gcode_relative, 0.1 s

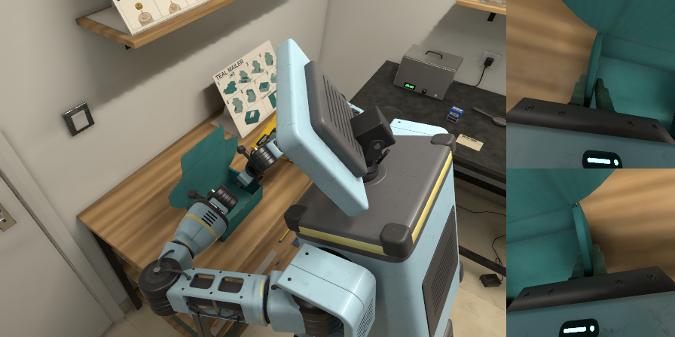R 543 -136 830, 47 0 -88, 2 -100 0, 9. L 531 90 843, 47 1 -88, 0 -100 -1, 18. Base. Camera 1 549 1802, 40 -57 -72, -81 -58 1

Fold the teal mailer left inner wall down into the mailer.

T1 G91 G1 X0.0 Y0.0 Z0.0 A0.0 B0.0 C0.0 S4.6
T2 G91 G1 X0.4 Y1.2 Z-0.7 A1.8 B0.0 C0.4 S17.7
